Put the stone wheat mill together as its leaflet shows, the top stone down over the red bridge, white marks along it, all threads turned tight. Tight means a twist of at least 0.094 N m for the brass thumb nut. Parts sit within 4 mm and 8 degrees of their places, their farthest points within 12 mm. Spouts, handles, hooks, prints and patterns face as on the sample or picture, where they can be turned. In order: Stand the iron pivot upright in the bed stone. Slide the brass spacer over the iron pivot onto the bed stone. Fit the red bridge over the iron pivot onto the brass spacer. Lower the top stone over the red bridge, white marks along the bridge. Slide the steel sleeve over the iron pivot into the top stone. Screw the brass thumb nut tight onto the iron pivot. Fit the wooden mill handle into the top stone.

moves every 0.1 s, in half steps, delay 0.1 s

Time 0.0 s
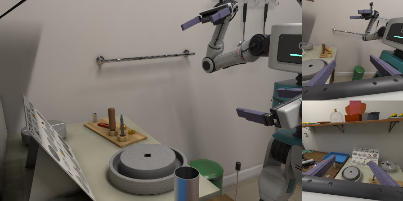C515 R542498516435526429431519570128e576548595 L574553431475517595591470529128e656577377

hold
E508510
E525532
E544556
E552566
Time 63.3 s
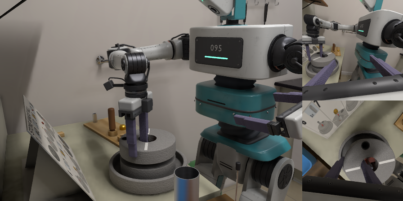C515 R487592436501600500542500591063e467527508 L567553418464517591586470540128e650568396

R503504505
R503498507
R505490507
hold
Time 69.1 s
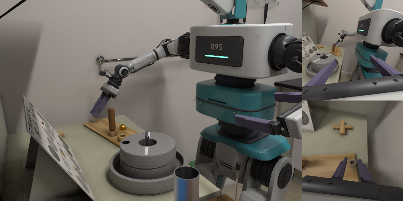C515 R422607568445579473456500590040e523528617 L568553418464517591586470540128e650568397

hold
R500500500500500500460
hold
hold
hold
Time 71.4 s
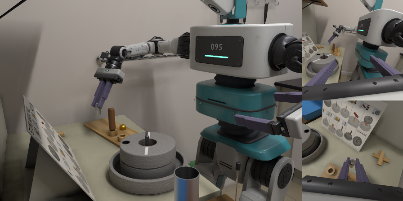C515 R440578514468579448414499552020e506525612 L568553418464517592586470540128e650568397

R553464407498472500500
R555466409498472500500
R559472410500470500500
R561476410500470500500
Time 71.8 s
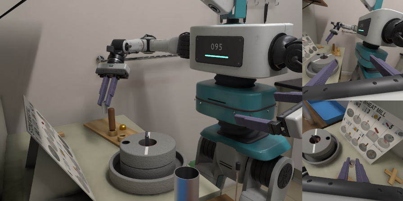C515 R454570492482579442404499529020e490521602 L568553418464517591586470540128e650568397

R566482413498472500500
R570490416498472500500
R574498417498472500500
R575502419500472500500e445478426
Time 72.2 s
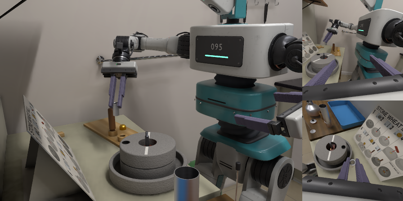C515 R469568473495579439400500508020e477518589 L568553418464517591586470540128e650568397

R577504421500470500500e449478420
R577506421498472500500e454482415
R574508425498472498500e459486417
R567506432498474500500
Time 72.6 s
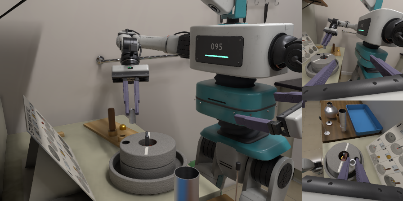C515 R485570456508579439401500486020e466513571 L568553418464517592586470540128e650568397

R553502447500480500500
R538502465500488500500
R518500483498494500500
R505500495
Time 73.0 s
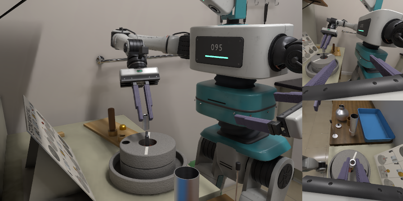C515 R494570447515579441403500476020e463512560 L568553418464517591586470540128e650568397

hold
hold
R499512494
R500524490
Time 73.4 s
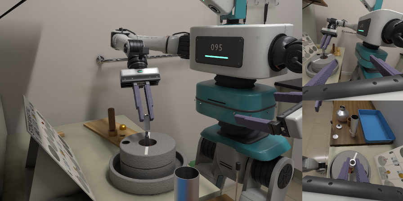C515 R494571447515579440403500476020e463513560 L568553418464517591586470540128e650568397

R499532494
R498538498
R500550500
R500562500
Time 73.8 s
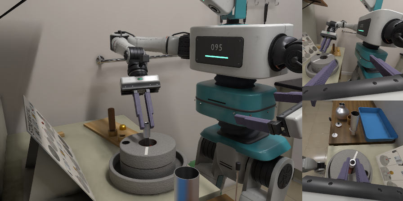C515 R494579447515579441403500476020e462516558 L568552419464518591587470540128e650568397

R499556494
R499532496498500500516e499510496
R499514494
hold
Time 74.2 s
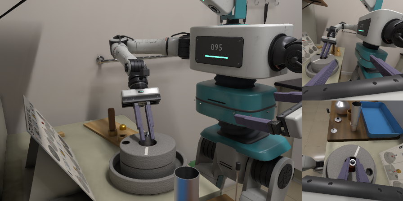C515 R494588447515579441403501476020e462520557 L568553418464517591586470540128e650568397

hold
hold
hold
hold
hold
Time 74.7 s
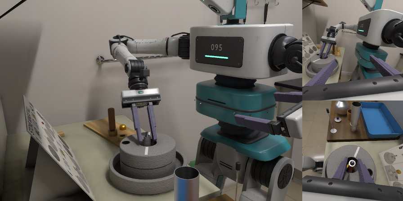C515 R494588446515579440403500476036e462520556 L568553418464517591586470540128e650568397

hold
hold
hold
R498482512
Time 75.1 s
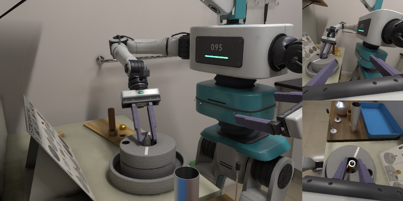C515 R494588446515579440403500476036e462520556 L568553418464517591586470540128e650568397

R499464526502500500500
R501466557509500504500
R503480588515502505500
R501496606520504504500
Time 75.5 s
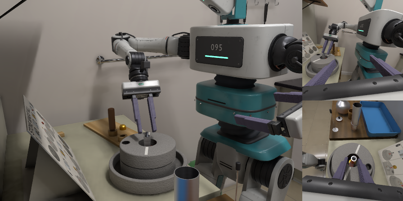C515 R494582458513582445403499476036e465517567 L568553418464517592586470540128e650568397

R498512614522502504513
R486524613522502504500e541500580
R476532611522502504500
R468536608524502505500
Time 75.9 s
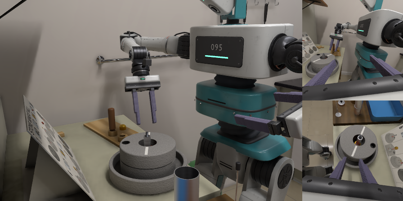C515 R491586482509590457402499478049e474517585 L568553418464517591586470540128e650568397

R466538608524504503500
R464538607522504502500
R464538609522502504500
R464536609524502505500
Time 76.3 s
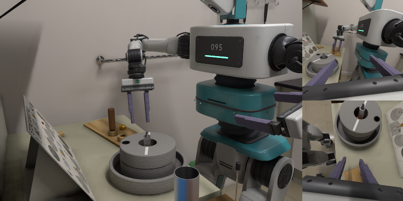C515 R485593502506595470402500480049e483521595 L568553418464517591586470540128e650568397

R464536607524504505500
R459534604524504505500
R452532600522504504500
R443530593522502504500
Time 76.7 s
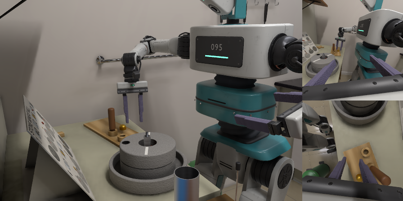C515 R476600525503599485401500483049e495523605 L568553418464517591586470540128e650568397

R439526582522502504500
R445518560516502503500e500506498
R457512540512502502500
R478506520
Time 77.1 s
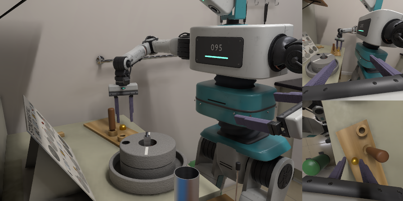C515 R463605541500600499401500485049e498524607 L568553418464517591586470540128e650568396

R493502507
hold
hold
R498518498
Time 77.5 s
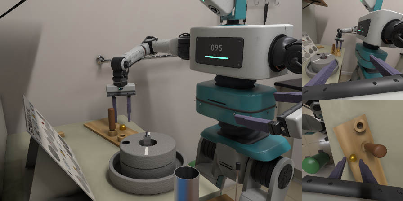C515 R462606542500600500401500485049e498524607 L568553418464517591586470540128e650568396

R499534496
R498542498
R500538500
R500522500
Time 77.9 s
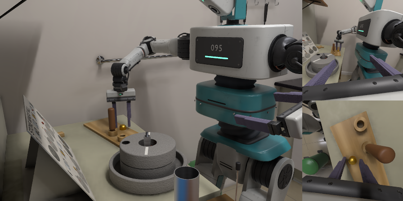C515 R462613542500600500401500485049e496524606 L568553418464517591586470540128e650568396

R500508500
hold
R500500500500500500460
R500500500500500500460
R500500500500500500460
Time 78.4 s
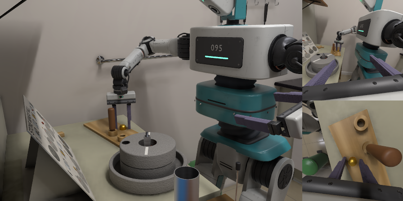C515 R462615542500600500401500485049e495524605 L568553418464517591586470540128e650568396

hold
R500498500500500500462
hold
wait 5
R502480498500496500500
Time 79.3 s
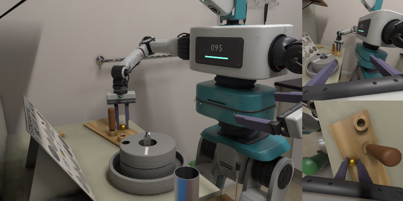C515 R462615542500600500401500485031e495524605 L568553418464517591586470540128e650568396

R505460493500490500500
R515450476500480500500
R529446459500470500500
R535448446502466500500
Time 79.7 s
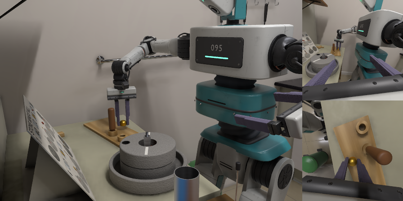C515 R464606539500600500403500474031e495523605 L568553418464517591586470540128e650568396

R541454439500464498500
R543460435500464498500
R543460435500464500500e449484457
R540460434500466500500e447476449 Le502494502
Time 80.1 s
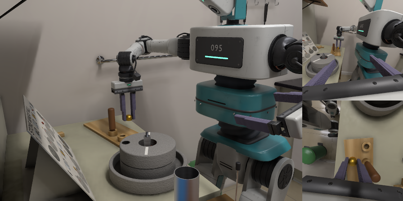C515 R473596525500600501414500449031e485521597 L568553418464517591586470540128e650568397

R536460432498466500500e447472440
R534460431500464498500
R534460429500464498500
R531462427498464500500
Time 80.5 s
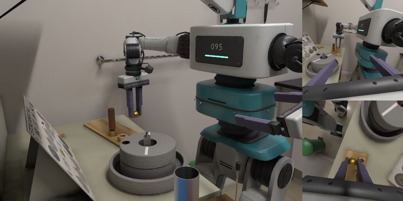C515 R481587510500600501431500428031e472515582 L568553418464517592586470540128e650567397

R527464426498464500500
R525466425498466500500
R521468423498466500500e473470411
R520474420500464500500e478470408
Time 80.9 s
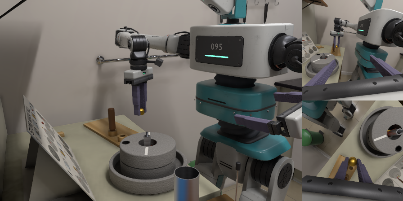C515 R487581496500600500450500414031e466511568 L568553418464517591586470540128e650567397

R519482416500464500500e482478405
R515488415498464500500e490486408
R513494415498466500500e495492411
R511500414498466500500e499500414
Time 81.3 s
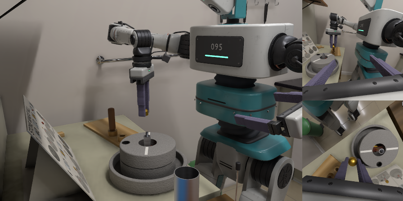C515 R491576476500600501478500402031e462505542 L568553418464518591586470540128e650568397

R509506414498464500500e505502415
R507508416498464500500
R506506420498468500500
R505504434498474500500
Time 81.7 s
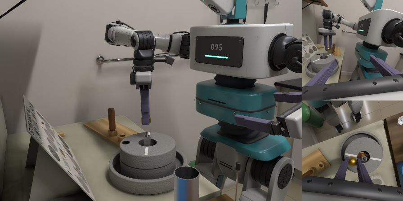C515 R493577457500600500505500400031e463506524 L568553418464517591586470540128e650568397

R503504454500474502500
R501502476498444502500
R500500492498412500500
R500500502500398500500
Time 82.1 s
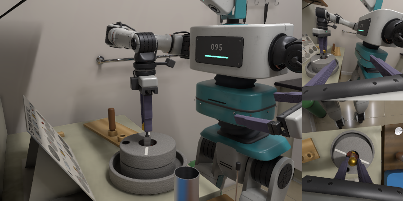C515 R494578448500600500539500408031e465508518 L568553418464517591586470540128e650568397

R500500502500394500500e500502498
R500500500500392500500
R500498500500394500500
R500498502500394502500
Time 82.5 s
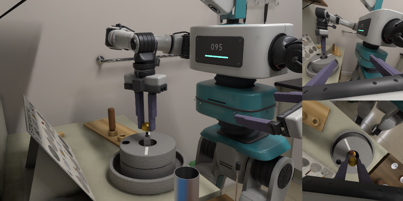C515 R493578449500600500589500454031e464509518 L568553418464517591586470540128e650568397

R500500500500400502500
R500500500500438500500
R500500500500478500500
R500498500500496500500
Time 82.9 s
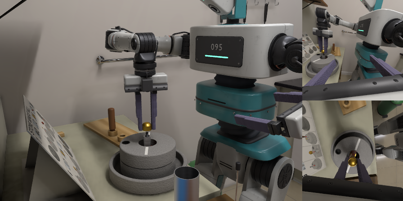C515 R493578449500600500598500519031e464511518 L568553418464517591586470540128e650568397

hold
hold
R500504500500492500500
R500510500500486500500
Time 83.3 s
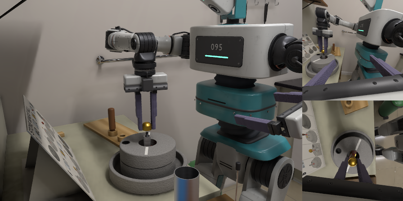C515 R493578449500600500597500523031e464512518 L568553418464517591586470540128e650568397

R500514500500488500500
R500516500500494500500
R500518502
R502518502
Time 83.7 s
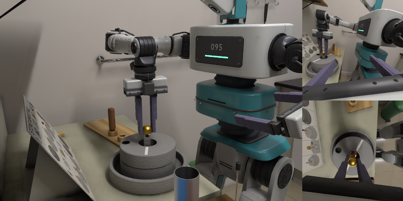C515 R493582449500600500596500529031e464514518 L568553418464517591586470540128e650568397

R502510502500500500500
hold
hold
R500504500500544500500
R500504500500588500500e500494502
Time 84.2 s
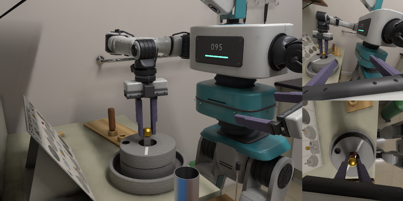C515 R494583449500600500596500529031e464514518 L568553418464517591586470540128e650568397

R500504500500604500500
R500504500500606500500
R500504498500606498500e502490498
R500504498498606498500
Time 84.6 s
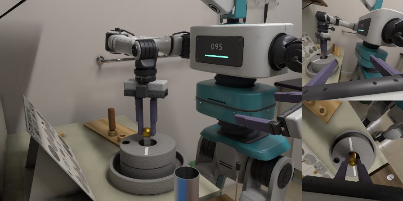C515 R494583449499600500587501451031e464512518 L568553418464517591586470540128e650568397

R500504500498606500500
R502502498498606500500
R500502498498608498500
R500502498498608498500
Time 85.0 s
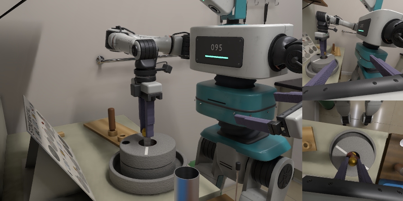C515 R493583449499600501526501404031e464511518 L568553418464517591586470540128e650568396

R500502498498606500500
R502502498498606500500
R502502498498606500500e499490504
R500502498498606500500
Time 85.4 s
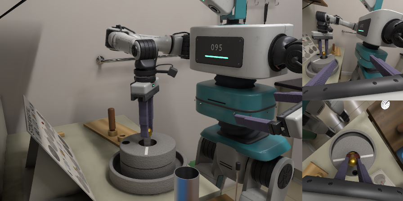C515 R493583449499600501449501414031e465509518 L568553418464517591586470540128e650568397

R501502496498606500500
R501502496498606500500
R500502498496606499500e501488506
R500502498496606499500
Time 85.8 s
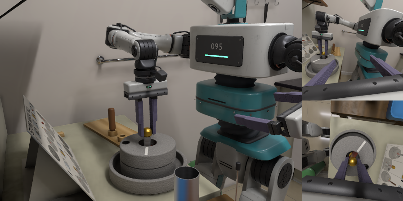C515 R494583449500600501403500476031e465507518 L568553418464517591586470540128e650567397

R500502498498606500500
R500502498500604500500
R500502498500604500500
R500502498498606502500e504484499
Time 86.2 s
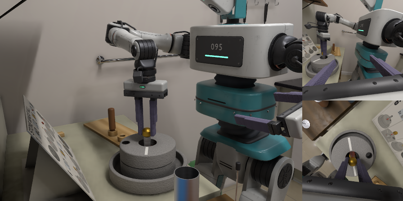C515 R494583449500600501414500552031e465505518 L568553418464517591586470540128e650568397

R500502498498606502500
R500502498500606500500
R498502498500606500500
R500502498498604500500
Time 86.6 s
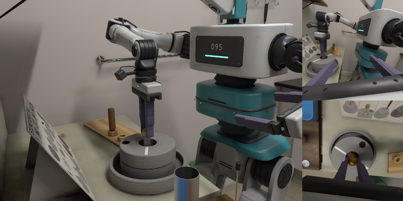C515 R494583449500600501478499597031e466502517 L568553418464517591586470540128e650568397

R500502498498604500500e504484503
R500502498498606500500
R500502498500606500500
R500502498500598500512
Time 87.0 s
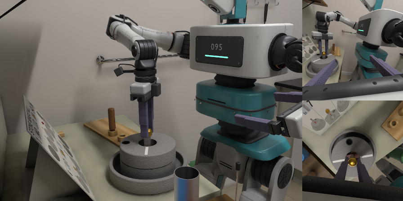C515 R494583449500600500553500585031e467499517 L568553418464517591586470540128e650568397

R500502498498562500500
hold
hold
hold
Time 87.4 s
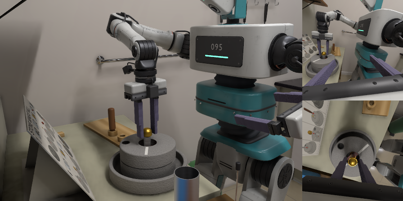C515 R494584449500600500581500559043e468498517 L568553418464517591586470540128e650568397

hold
R500498500
R500498500500492500500
R500498500500456500500
R500500500500418500500
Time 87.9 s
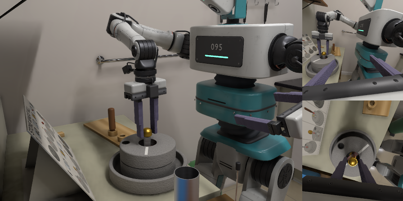C515 R494583449500600500576500565043e467498517 L568553418464517591586470540128e650568397

R498500500500400500500e498508498
R500500500500396500500
R500500500500394500500
R500500502500394500500
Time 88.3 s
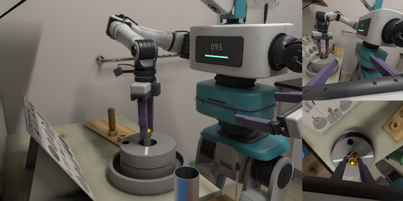C515 R494583449500600500512500599043e466501517 L568553418464517591586470540128e650568397

R500500500500396502500
R500502500500396500500
R500500500500394500500
R500500500500394500500
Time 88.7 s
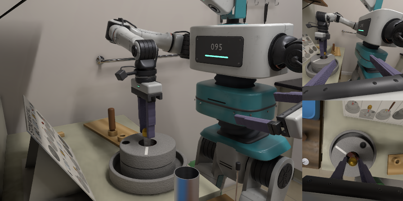C515 R494583449500600500438500579043e465504518 L568553418464517591586470540128e650568397

R500500500500396500500
R500500500500396500500e497506504
R500500500500394500500
R500500500500394500500
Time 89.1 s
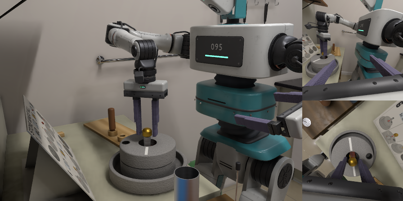C515 R494583449500600500401500511043e465506518 L568553418464517591586470540128e650567397

R500500500500396500500
R500500500500396500500
R500500500500396500500
R500500500500396500500e500502500
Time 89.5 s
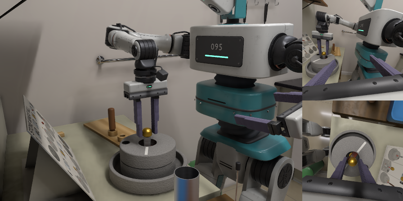C515 R494583449500600500422500437043e464509518 L568553418464517591586470540128e650568397

R500500500500394500500
R500500500500394500500
R500500500500396500500
R500500500500396500500
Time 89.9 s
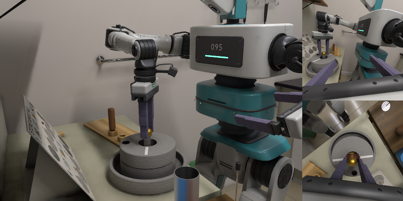C515 R494583449500600500490500401043e464511518 L568553418464517591586470540128e650568397

R500502500500394500500
R500500500500394500500
R500500500500396500500e500500498
R500500500500396500500
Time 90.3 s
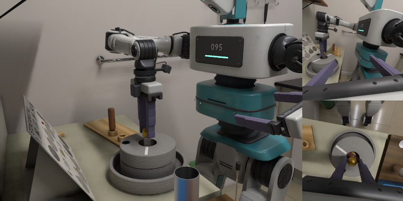C515 R494583449500600500556499417043e464513518 L568553418464517591586470540128e650568397

R500500500500394500500
R500500500500394502500
R500500500500396502500
R500500500500402500500
